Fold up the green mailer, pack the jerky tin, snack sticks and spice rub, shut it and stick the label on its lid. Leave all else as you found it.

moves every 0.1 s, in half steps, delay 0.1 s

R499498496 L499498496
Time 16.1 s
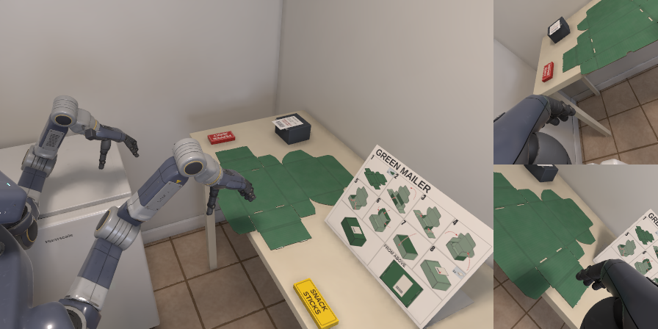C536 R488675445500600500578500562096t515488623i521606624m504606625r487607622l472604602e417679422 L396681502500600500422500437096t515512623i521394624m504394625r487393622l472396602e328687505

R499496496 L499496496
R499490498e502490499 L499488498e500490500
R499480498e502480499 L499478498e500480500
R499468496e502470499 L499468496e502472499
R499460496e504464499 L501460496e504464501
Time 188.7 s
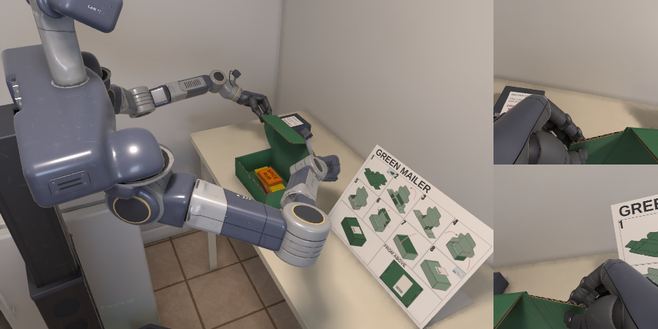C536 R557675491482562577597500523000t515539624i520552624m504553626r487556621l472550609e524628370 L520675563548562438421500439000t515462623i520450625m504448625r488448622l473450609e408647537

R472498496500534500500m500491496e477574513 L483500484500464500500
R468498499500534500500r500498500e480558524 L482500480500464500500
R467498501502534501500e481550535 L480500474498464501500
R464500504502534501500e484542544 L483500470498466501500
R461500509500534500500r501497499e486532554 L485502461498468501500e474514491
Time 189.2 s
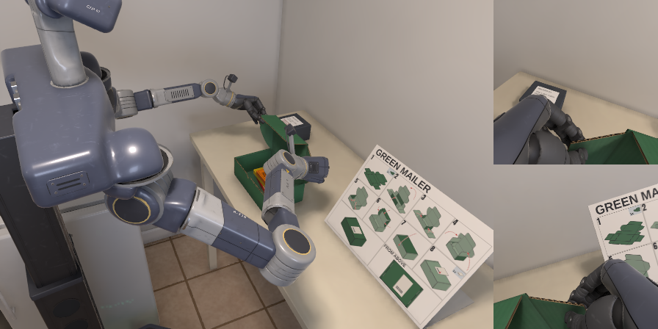C536 R552675489505562578600500494000t515540623i520552624m503553626r487557622l472549609e518645373 L516675560565562456444500417000t515462624i520450625m505448625r487447622l473451609e393649537

R458502514500532500500e488526562 L487504456498468501500e490544472
R455504517502530501500e486522568 L491504453500468500500e506568455
R454506521502530501500e486516575 L493506452500466500500t501484494i499511495e517574443
R455510523500528500500t501516494m501494497 L496510449498468501500
R455514525500524500500 L497514447498472501500
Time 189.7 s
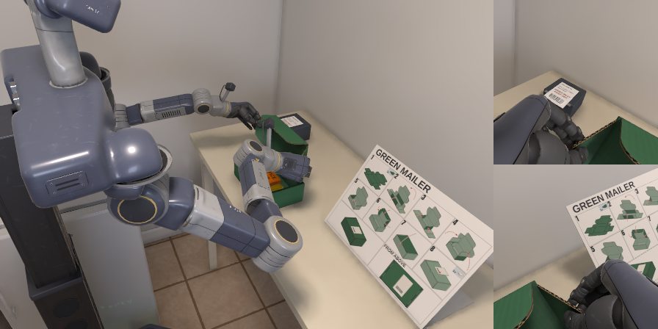C536 R542675492529561574593500464000t516539624i520553625m503551625r488554621l472549609e515652388 L512675551576562478472501404000t516462624i520448625m505449624r488451621l473451609e389661528

R456522519501518502500 L492520450501478502500t500484494i501510496m499503499
R456530513501510502500 L489528453499484502500
R456540506499504502500t498516494 L483538457499492502500e494532456
R456548500 L479548462t498484493e479528456
R463552496499496504500e471540492 L479556471497502503500e475526455
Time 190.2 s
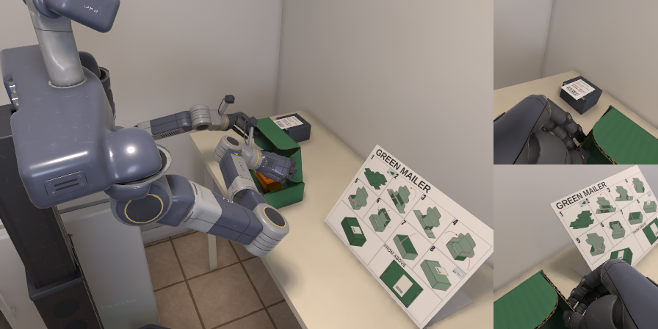C536 R533679493542561567585499448001t518540623i520557625m504553626r488554621l472549609e509656400 L508679542579561495493501400000t517462624i522444626m504450625r488451621l473451609e391674513

R471556494 L483558476497504503500e475520457
R483550490501492504500t498515494m501490495 L486554487497508503500
R492538486501488504500e485526463 L487544499497512505500t498484494i497515494m501502499
R495524489i500485494e487522468 L490528501497510505500
Li498517493
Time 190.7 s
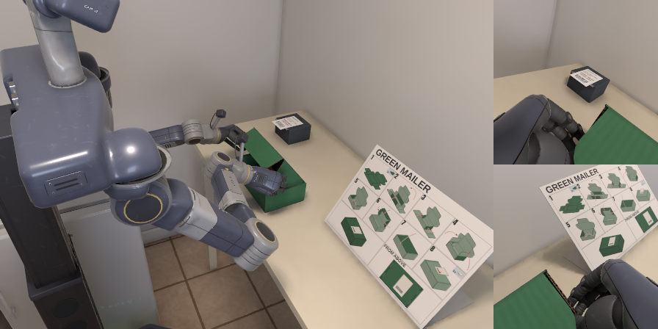C536 R527690490541561568586499450003t515538624i521557626m504554626r488554621l472549609e503664395 L502690540580560494491501400001t516463623i522444626m504449625r488451621l473451609e384678503

Rt500518494i499486495m500492496 L499510496
Ri498488496
Rt499516495i498489496m500494497 Lt497483494i497513495
R498502499t500506498i500495498m501498499
R499500498t501499500i501500500m501500500r500501500
R499498498t500498500i501502500m500502500r500502500l500502500 Lt497484494i498516493
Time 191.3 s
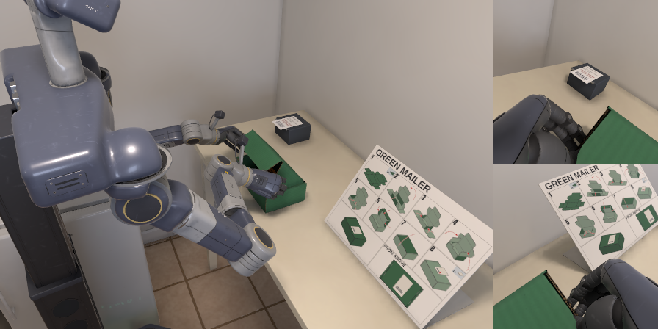C536 R527691489540561569587499450003t515537624i521557626m503552626r488554621l472549609e503665394 L501691540579561492490500401001t517463624i522445626m504449625r488451621l473451609e383678503

R499494498t500497500i501503500m500503500r500504500l500504500
R499494498t500497500i501504500m500505500r500505500l499505500
R499494498500498500500t500493500i500506500m500511500r500508501l500513500
R485492490t500495500
R471490477t499501500i499500500m500504500r499503501l501508500
